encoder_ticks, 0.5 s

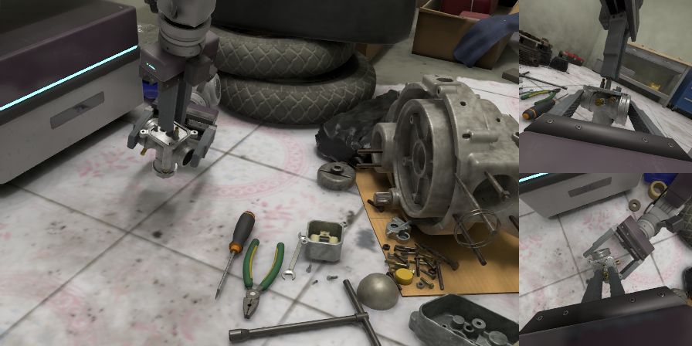R joints -11 73 57 13 65 -168, 477 -56 174, -28 15 -95, 16 98 11, 16. L joints -1 117 55 111 90 20, 462 -60 117, 35 -93 5, -92 -34 21, 94. Torso joints 41. Camera 986 -717 598, -40 75 -53, 87 49 3
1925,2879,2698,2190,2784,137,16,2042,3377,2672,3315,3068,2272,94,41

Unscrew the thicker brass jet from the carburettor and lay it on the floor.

1925,2879,2696,2190,2787,404,16,2041,3376,2673,3315,3069,2271,84,41
